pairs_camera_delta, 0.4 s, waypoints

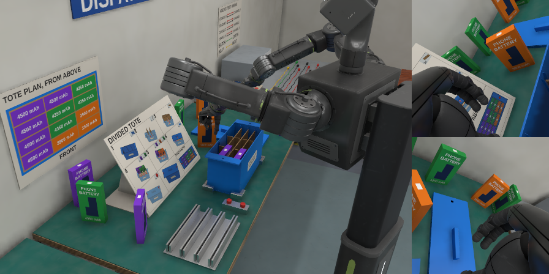R 160 -149 1602, -2 89 46, -51 -41 76, 36, tips 12 15 105, 20 63 105, 5 63 105, -8 34 56, -17 33 50. L 23 -30 1417, 0 87 50, 51 43 -75, 36, tips 12 -15 105, 20 -63 105, 6 -64 106, -8 -33 55, -18 -33 50. Base. Camera 839, 2 -88 -47

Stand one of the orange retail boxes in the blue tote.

R: position x=+0 y=+0 z=+1 grip=+1 thumb thumb_x=+0 thumb_y=+0 thumb_z=+0 index index_x=+0 index_y=+0 index_z=+0 middle middle_x=+0 middle_y=+0 middle_z=+0 ring ring_x=+0 ring_y=+0 ring_z=+0 little little_x=-1 little_y=+0 little_z=-1 | L: position x=+0 y=+0 z=+1 rotation rx=-0.3 ry=+0.1 rz=-0.2 thumb thumb_x=+0 thumb_y=+0 thumb_z=+0 index index_x=+0 index_y=+0 index_z=+0 middle middle_x=+0 middle_y=+0 middle_z=+0 ring ring_x=+0 ring_y=+0 ring_z=+0 little little_x=+0 little_y=+0 little_z=+0 | base forward=+25 left=+58 turn_left=-7.8
